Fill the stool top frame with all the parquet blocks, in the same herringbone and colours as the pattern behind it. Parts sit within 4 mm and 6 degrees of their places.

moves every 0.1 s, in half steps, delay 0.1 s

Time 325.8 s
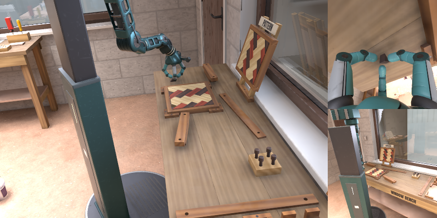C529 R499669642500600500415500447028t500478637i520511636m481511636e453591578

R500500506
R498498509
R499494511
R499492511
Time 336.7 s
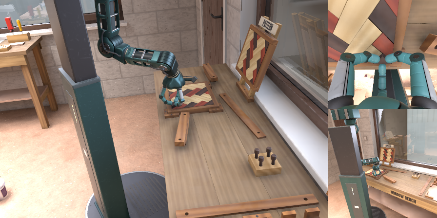C529 R497663556494600499455496411016t500484636i514508636m486508637e434592569

R498506499502500493500
R498506499502500493500
R498508499t500501500i498498498m503498497
R500506500i498498498
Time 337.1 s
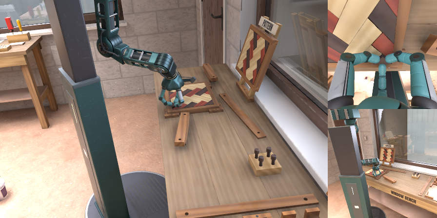C529 R497665556498600500455499411016t500484636i515508636m486508637e433592570

Ri498498499m503498498
R499500498i498498499
R499500498
Ri499498499m502498499
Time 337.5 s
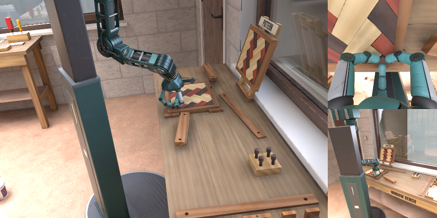C529 R497665556498600500455499410016t500484637i514508636m486508636e433592570

Rt500501500i500499500m501499500
Rt500499500i501500500m499500500
Rt500498500i501501500m499501500
Rt500497500i502501500m498501500
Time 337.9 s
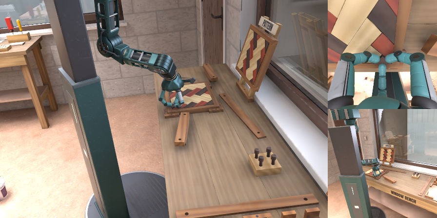C529 R497665556498600500455499410016t500484637i515508636m486508637e433592570

Rt500496500i503502500m497502500
hold
Rm498501500
hold
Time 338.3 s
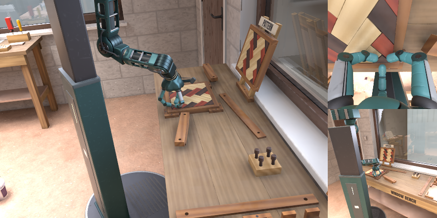C529 R497665556498600500455499410024t500480637i518510636m483510637e433592570

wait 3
R499486498
R499470496499502498500t500498500i502501500m498501500
R496452487499508498500t500492500i507504500m493504500
R491438475500514500500t500487501i511506502m489507502
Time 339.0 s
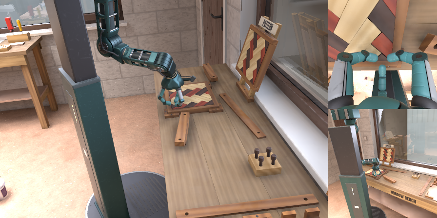C529 R497662556499600500455500411025t500479637i518511636m482510637e433592571

R486426456500526500500t500486507i514508510m485508510
R483420438500536500500t500482515i513507514m484509515
R480424427500540500500t500482514i512507511m485509512
R481434426498540501500i511506507m490506506
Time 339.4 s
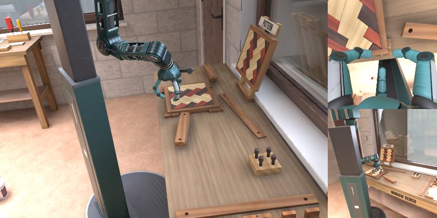C529 R494648547500600501440500420060t500462645i533519646m466519646e433591575

R484448436498536501500t500494502
R485462448498530501500
R489476461498520501500
R493484475498514501500
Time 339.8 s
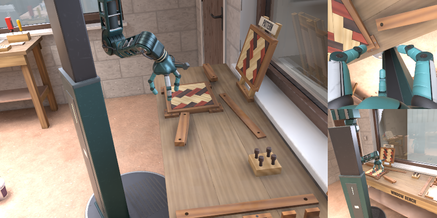C529 R490636534500600500422500438083t500450653i543525652m457525652e438592575

R497492488
hold
hold
hold
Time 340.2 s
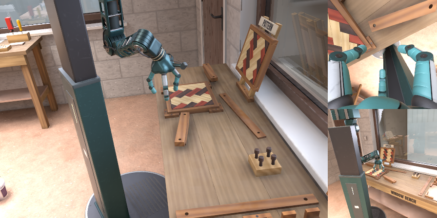C529 R489634530500600500418500443084t500449652i543525653m457525652e439592574

hold
hold
hold
hold
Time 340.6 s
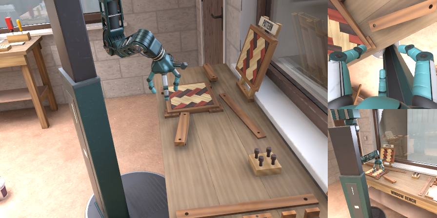C529 R489634530500600499418500443084t500449652i543525653m457525652e439592574

hold
hold
hold
hold
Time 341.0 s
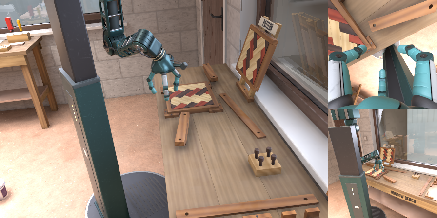C529 R489634530500600499418500443084t500449652i543525653m457525652e439592574

done
